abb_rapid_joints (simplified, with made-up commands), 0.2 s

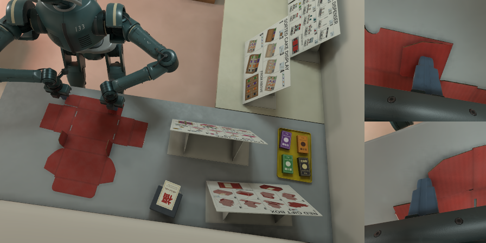R joints 93 31 -104 126 -95 79 -73, 316 -82 24, 0 -1 -100, 20 98 -1, 0. L joints 98 50 -110 122 -93 76 -120, 371 186 20, 0 0 -100, 21 98 0, 0. Torso joints 367. Base. Camera 927 428 1313, -35 8 -93, 2 100 8
T_ROB_R: MoveAbsJ [93.4,30.9,-104.0,126.3,-94.9,79.3,-73.0], v10, fine, tool0;
T_ROB_R: g_MoveTo 0.0;
T_ROB_L: MoveAbsJ [97.7,50.1,-110.1,122.2,-93.4,75.6,-120.4], v10, fine, tool0;
T_ROB_L: g_MoveTo 0.0;
Set_torso [367.0];
Set_base [0.0,0.0,0.0];

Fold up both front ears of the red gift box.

T_ROB_R: MoveAbsJ [95.6,29.3,-101.4,125.3,-91.1,80.2,-73.1], v150, fine, tool0;
T_ROB_L: MoveAbsJ [96.7,49.9,-110.7,121.6,-94.2,74.6,-120.5], v20, fine, tool0;
Set_base [-0.1,0.1,0.0];
